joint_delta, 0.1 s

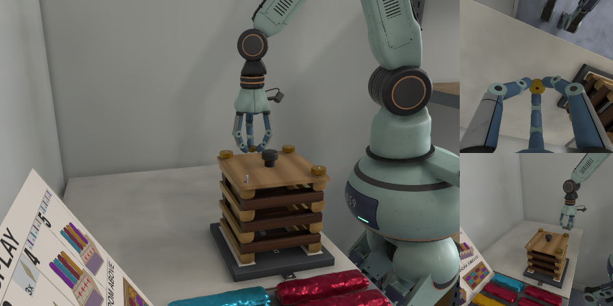R joints 15 4 129 3 38 -97, 318 -90 146, -1 0 -100, 17 98 0, 21, tips 0 -17 147, 17 10 148, -17 9 148. Torso joints 248. Base. Camera 637 850 444, -25 -92 -31, -96 27 0

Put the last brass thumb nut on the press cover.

R427472471487553414485t500508497i485494493m514494494
